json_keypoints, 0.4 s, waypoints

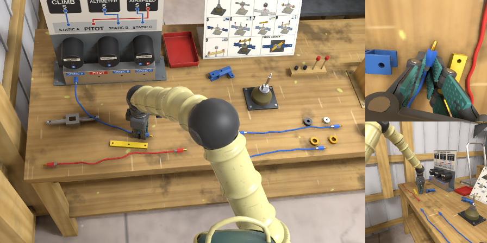R 718 -73 18, -1 0 -100, -81 59 1, 13. Camera 22 214 1354, 43 -29 -85, -43 -90 9
{"arm": {"points": [719.8, -72.9, 138.0, 731.6, -83.4, 17.9, 704.6, -63.6, 18.1]}}

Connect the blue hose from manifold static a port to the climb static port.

{"arm": {"points": [743.0, -37.8, 220.3, 772.8, -41.3, 103.7, 753.8, -36.3, 100.3]}}
